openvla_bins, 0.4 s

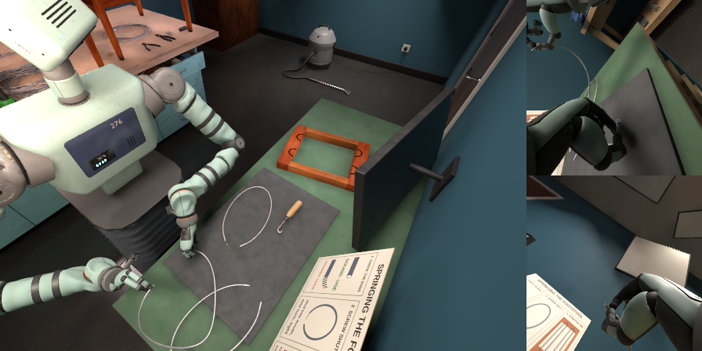R -276 283 617, 91 40 -6, 20 -57 -80, 0, tips 15 32 91, 16 43 92, 6 38 52. L -229 259 849, 25 65 72, 6 -75 65, 0, tips 15 -31 91, 16 -44 93, 6 -38 52. Base. Camera 834, 1 -65 -76

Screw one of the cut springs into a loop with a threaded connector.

128 129 129 128 128 128 1 128 128 128 128 128 128 128 128 128 128 128 128 128 128 128 2 128 128 128 128 128 128 128 128 128 128 128 128
